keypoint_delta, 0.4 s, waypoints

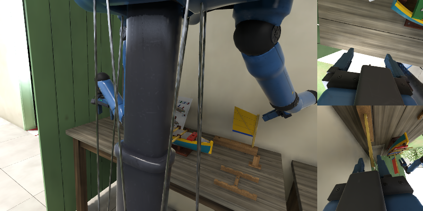R 634 293 986, -64 66 39, -52 0 -85, 40. L -283 356 1026, 2 96 26, 86 11 -50, 94. Base. Camera 529, 2 26 96, 100 -7 0

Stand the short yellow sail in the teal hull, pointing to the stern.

R507522493502503499502503499 L500500500 B500500500
